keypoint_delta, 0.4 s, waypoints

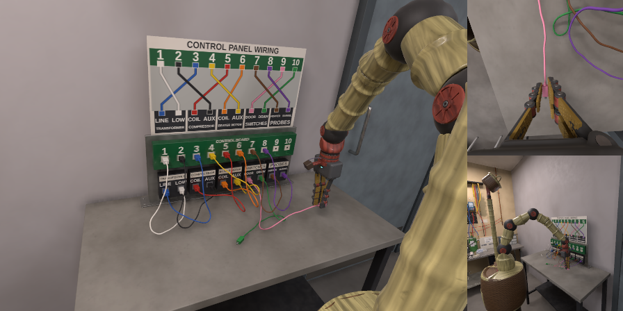R 366 525 840, 6 100 3, -37 -1 93, 13. Base. Camera 612, 3 40 92, 100 -8 0

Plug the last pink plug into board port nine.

R466440530498499525491500489 B500500500
